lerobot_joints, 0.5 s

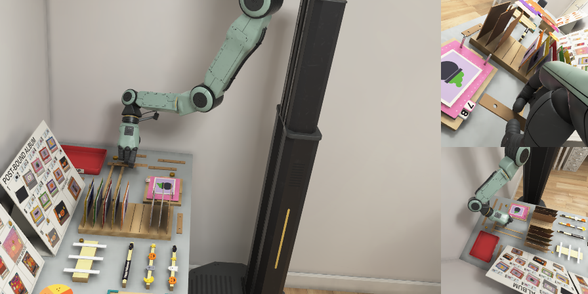R joints 31 16 62 33 -98 -121, 471 -113 73, 0 3 -100, 3 100 3, 6, tips 22 38 129, 24 71 130, 8 54 76, -14 51 67. Torso joints 822. Base. Camera 326 1595 1071, -10 -88 -46, -99 5 12
{"j1.pos": 31.0, "j2.pos": 16.3, "j3.pos": 61.5, "j4.pos": 33.4, "j5.pos": -98.1, "j6.pos": -120.6, "grip.pos": 5, "thumb_x.pos": 22.3, "thumb_y.pos": 37.8, "thumb_z.pos": 129.0, "index_x.pos": 24.1, "index_y.pos": 71.4, "index_z.pos": 130.4, "middle_x.pos": 8.2, "middle_y.pos": 54.2, "middle_z.pos": 76.0, "ring_x.pos": -14.2, "ring_y.pos": 51.4, "ring_z.pos": 67.5, "t1.pos": 822.4, "forward.pos": 0.0, "left.pos": 0.0, "turn_left.pos": 0.0}

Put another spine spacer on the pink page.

{"j1.pos": 28.1, "j2.pos": -1.9, "j3.pos": 84.3, "j4.pos": 37.8, "j5.pos": -102.0, "j6.pos": -112.8, "grip.pos": 0, "thumb_x.pos": 23.0, "thumb_y.pos": 43.8, "thumb_z.pos": 126.6, "index_x.pos": 24.9, "index_y.pos": 65.5, "index_z.pos": 128.4, "middle_x.pos": 8.2, "middle_y.pos": 53.5, "middle_z.pos": 75.7, "ring_x.pos": -14.3, "ring_y.pos": 51.5, "ring_z.pos": 67.4, "t1.pos": 822.4, "forward.pos": 0.3, "left.pos": 0.0, "turn_left.pos": 0.0}
